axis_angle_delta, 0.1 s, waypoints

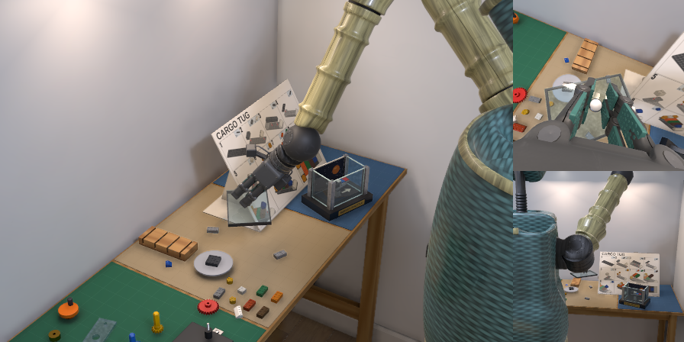R 718 -154 185, 63 7 -78, 10 -99 -1, 21. Base. Camera -68 1049 1116, 45 -73 -52, -85 -53 0

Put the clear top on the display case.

position: -3.3 -9.3 0.8; rotation: -0.03 0.00 -1.00 15.6; gripper: 0.9
base: -0.1 0.0 0.0
